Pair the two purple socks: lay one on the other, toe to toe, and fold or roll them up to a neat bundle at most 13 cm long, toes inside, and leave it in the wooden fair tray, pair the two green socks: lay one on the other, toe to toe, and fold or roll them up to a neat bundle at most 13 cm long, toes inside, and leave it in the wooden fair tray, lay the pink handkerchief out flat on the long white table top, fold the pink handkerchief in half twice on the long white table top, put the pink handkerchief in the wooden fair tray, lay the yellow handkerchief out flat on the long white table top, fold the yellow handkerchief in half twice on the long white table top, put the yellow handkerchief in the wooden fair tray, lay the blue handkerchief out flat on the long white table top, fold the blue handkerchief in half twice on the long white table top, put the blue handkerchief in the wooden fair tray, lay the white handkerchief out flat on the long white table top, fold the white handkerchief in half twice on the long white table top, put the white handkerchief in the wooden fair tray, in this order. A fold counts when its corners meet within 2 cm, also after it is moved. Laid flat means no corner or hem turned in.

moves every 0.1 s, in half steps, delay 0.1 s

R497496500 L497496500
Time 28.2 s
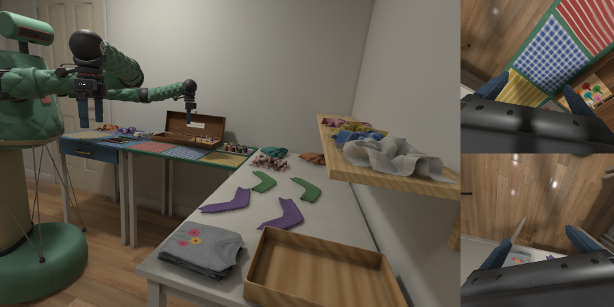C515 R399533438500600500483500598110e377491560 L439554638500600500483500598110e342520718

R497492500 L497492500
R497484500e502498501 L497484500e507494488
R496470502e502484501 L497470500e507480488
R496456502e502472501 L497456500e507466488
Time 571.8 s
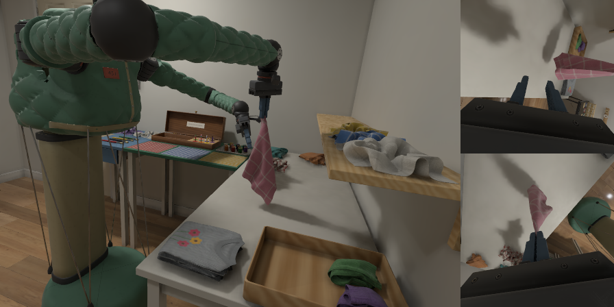C515 R533521481504599514410510457002e447474377 L529560535524571433481436426036e463510686

hold
hold
hold
hold
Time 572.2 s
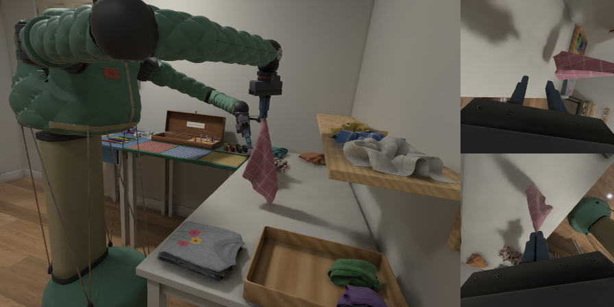C515 R533521481504599514410510457002e447474377 L529560535524571433481436426036e463510686

hold
hold
hold
hold
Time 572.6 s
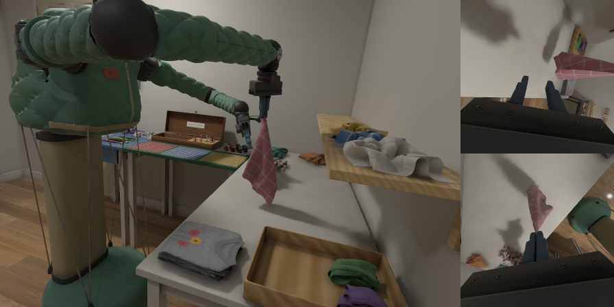C515 R533521481504599514410510457002e447474377 L529560535524571433481436426036e463510686

hold
hold
hold
hold
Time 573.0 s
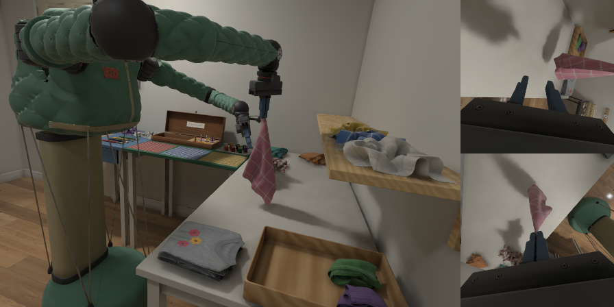C515 R533521481504599514410510457002e447474377 L529560535524571433481436426036e463510686

hold
hold
hold
hold
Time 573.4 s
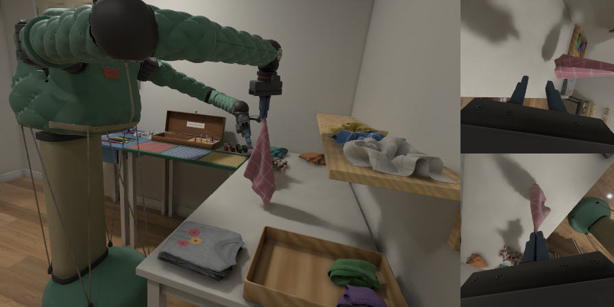C515 R533521481504599514410510457002e447474377 L529560535524571433481436426036e463510686

hold
hold
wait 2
R497498497500492500500 L498498499501494508500
R495498496500482500500 L500498497503486518500
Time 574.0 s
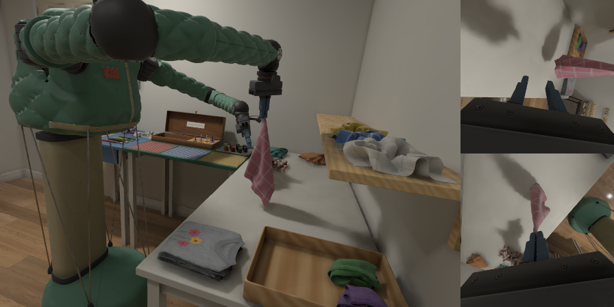C515 R533521481504599514410510457002e447475377 L529561535524571433482436425036e463510686

R494496498501478498500 L502500494507482523500
R496496499501480498500e507500508 L501500493507484523497e521514481
R497498497500480500500 L499502492507484523500
R494496498500480500500 L499502489507482523500
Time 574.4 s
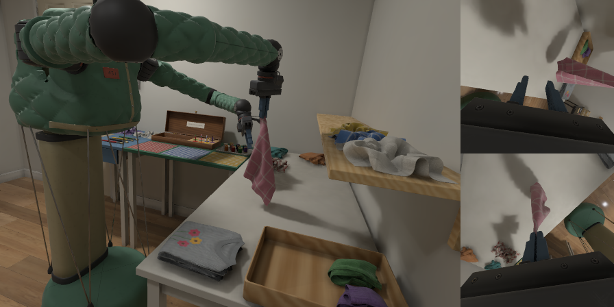C515 R532521481503599515417511445002e447474377 L529561534520576438499437422036e466511683

R494498498500480500500 L500502487507482523500
R494496498501478498500 L498500486507484523500
R496496499500478500500 L497500485507484523500
R494496498500480500500 L500502484507482523500
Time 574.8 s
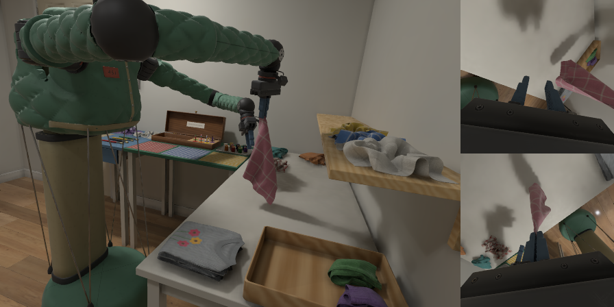C515 R532521480500599515428511432002e448475378 L530562532512582445522443421033e472515677

R494496498500480500500 L499502482507482523500
R495498496501478498500 L498502480507484523497e533514465
R495498496501478498500 L498502480505484522500
R494498498498478499500 L498502480505482522500
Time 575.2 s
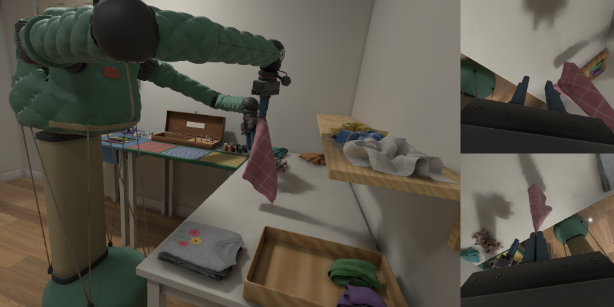C515 R532521480498599515439511421002e448476378 L530563528504586450541453422033e477517671

R496496499498480499500 L496500479506484525500
R496496499500480500500 L498502480506484525500
R494496498500478500500 L497500475500486526500
R494496498500476500500 L497500472494490526500
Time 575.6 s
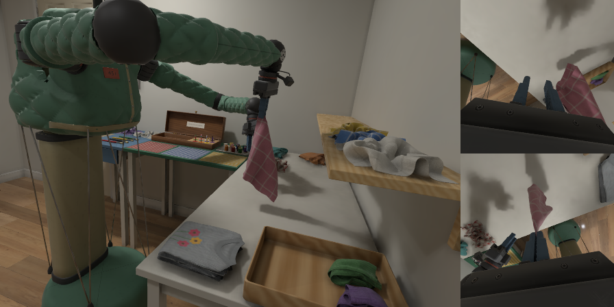C515 R531521480496599514452511413002e448476378 L530564524495588453558464427030e481520665

R494498498500476500500 L495500468489492527500
R494498498500478500500 L495502465489492527497
R493496499500478500500 L495504462489490527500
R496496499500478500500 L491504460489490527500
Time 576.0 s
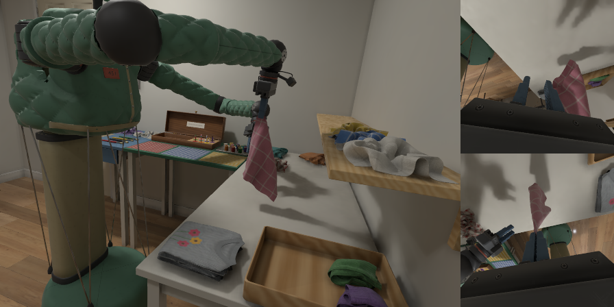C515 R531521480494599513467510406002e449476379 L530565517481582446569472433030e483525659

R496496499500478500500 L493504458489490527500
R494498498500478500500 L494502454490492525500
R494498498501478498500 L493504451490492525500
R494496498501478498500 L493504448490492528500
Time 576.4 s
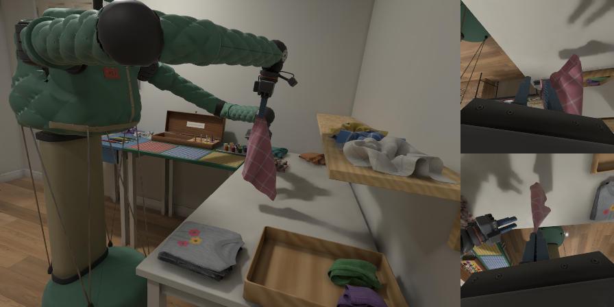C515 R530521480492599512480510402002e449476380 L529566509471574439577480439027e485529654

R495496496500478500500 L492504450490492528500
R496496499500476500500 L491504447489490527500
R496496499500476500500 L493506445489490527500
R494496498500480500500 L495506449490492525500
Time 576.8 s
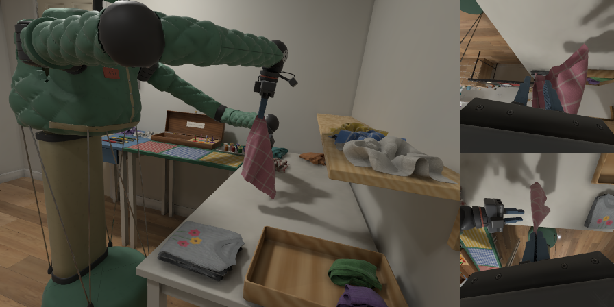C515 R530521479490599511499511401002e450477380 L528568497460560431584493446027e486539644

R495496496500488500500 L496502466493496515500
L497498487
hold
L497496500500498500500
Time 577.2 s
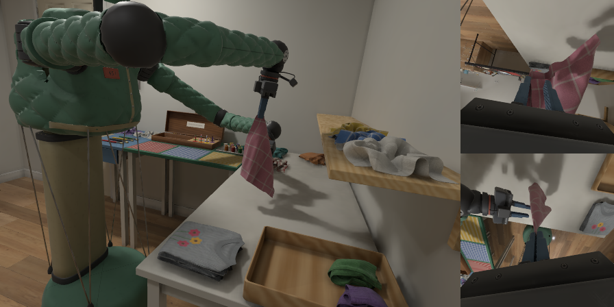C515 R530521479489599510506511401002e450476381 L527569492457553427586499449027e486542641

hold
L497498497500500500500
L497498497
hold
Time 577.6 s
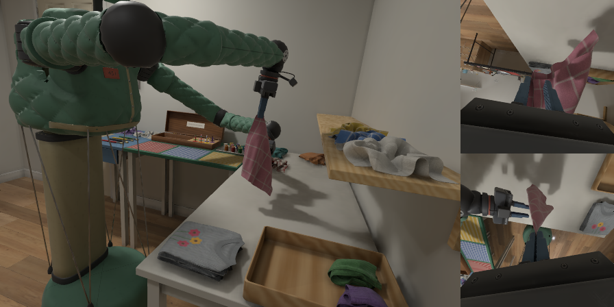C515 R530521479489599510506511401002e450476381 L527569492457553427586500449027e486542641

hold
hold
hold
hold
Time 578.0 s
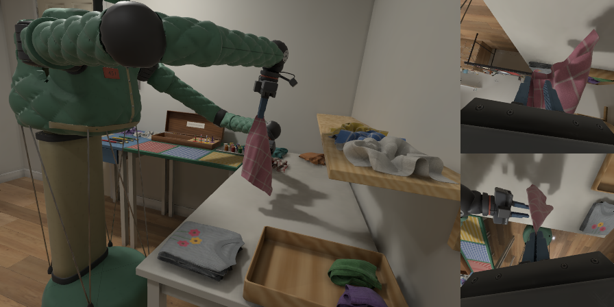C515 R530521479489599510506511401002e450476381 L527569492457553427586500449027e486542641

hold
hold
hold
hold
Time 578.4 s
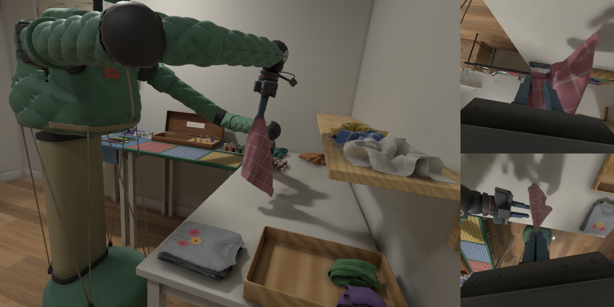C515 R530521479489599510506511401002e450476381 L527569492457553427586500449027e486542641

hold
hold
hold
hold
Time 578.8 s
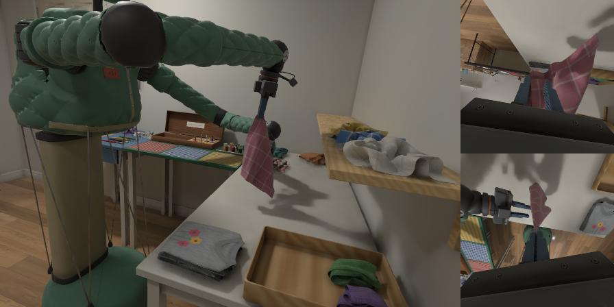C515 R530521479489599510506511401002e450476381 L527569492457553427586500449027e486542641

hold
hold
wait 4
L496498499
L491506498492500504500
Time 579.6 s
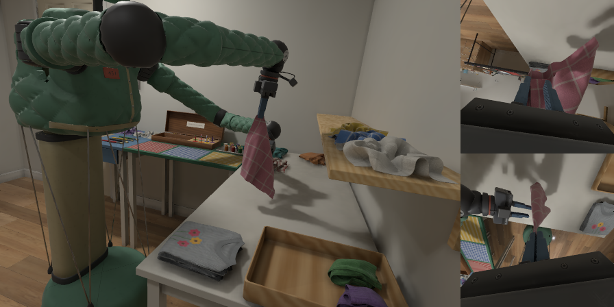C515 R530521479489599510506511401002e450476381 L527569492457553427586500449027e486542641

L484514497485500509500
L481520498483500512500
L484518497480500512500
L483520496480500512500
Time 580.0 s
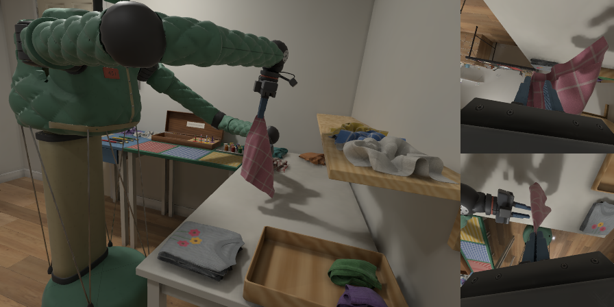C515 R530521479489599510506511401002e450476381 L525572491454543422586500449027e481549641

L483518496481498511500
L487510497489500507500
hold
hold
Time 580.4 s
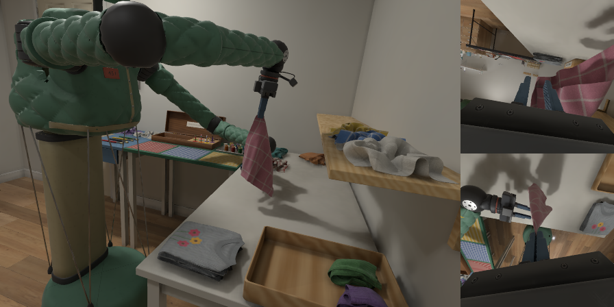C515 R530521479489599510506511401002e450476381 L522576491451531418586500449027e477554641

hold
hold
L488498483
L479500465
L475502457
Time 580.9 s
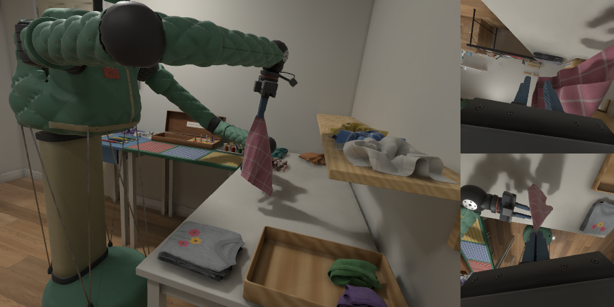C515 R530521479489599510506511401002e450476381 L521576489451531418586500449027e478555639

L479500462500498500497
L480500468
L484500475
L488500480
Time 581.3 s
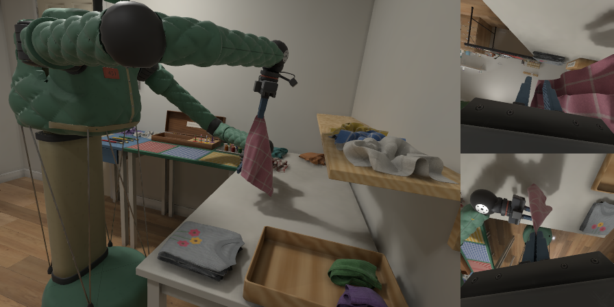C515 R530521479489599510506511401002e450476381 L517577481452531418586500449024e479557635

L492498488
L495496493
hold
hold
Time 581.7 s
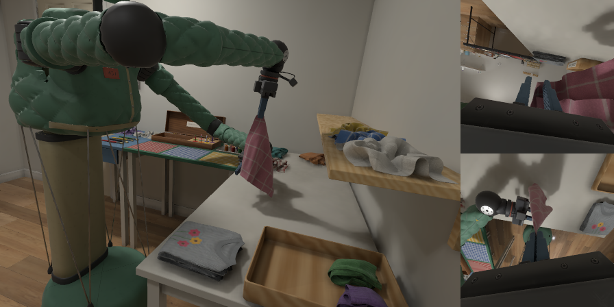C515 R530521479489599510506511401002e450476381 L516577479452531418586500449024e479557634

L496498499500500500492
hold
hold
hold
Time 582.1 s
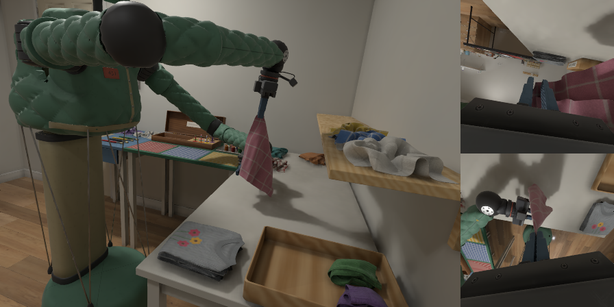C515 R530521479489599510506511401002e450476381 L516577479452531418586500449016e479557634

L498496499500500500493
hold
hold
hold
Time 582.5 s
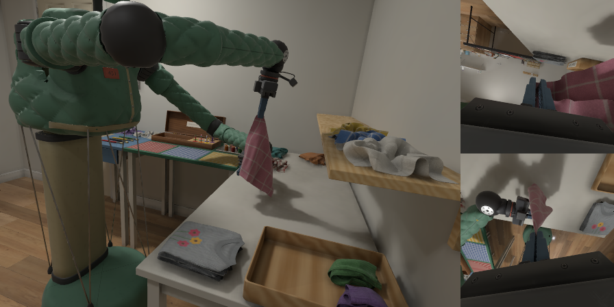C515 R530521479489599510506511401002e450476381 L516577479452531418586500449008e479557634

hold
hold
hold
hold
